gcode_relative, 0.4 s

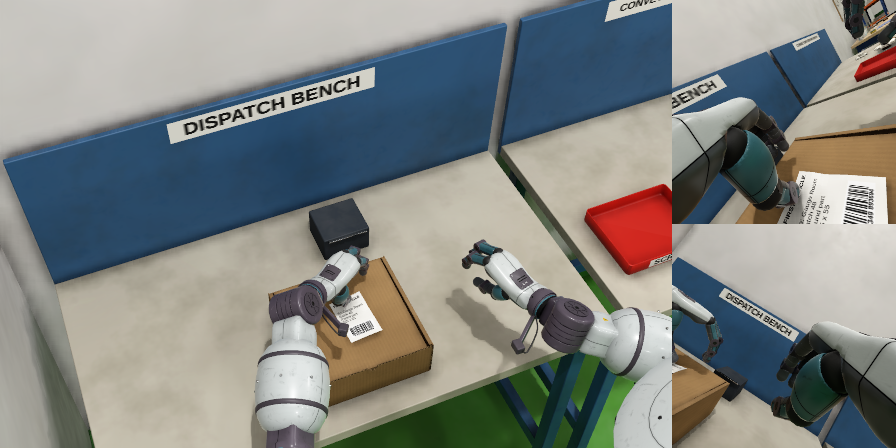R 694 -151 1085, 71 10 -69, 69 8 72, 25, tips 22 35 153, 30 80 154, 6 81 155. L 845 68 999, 26 -38 -89, -52 72 -46, 50, tips 22 -23 153, 30 -93 155, 6 -93 155. Base. Camera -230 619 2610, 59 -28 -76, -45 -89 -2

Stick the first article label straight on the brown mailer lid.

T1 G91 G1 X-3.2 Y-85.0 Z22.6 A-1.0 B5.8 C1.1 S25.1
T2 G91 G1 X0.0 Y0.0 Z0.0 A0.0 B0.0 C0.0 S65.1
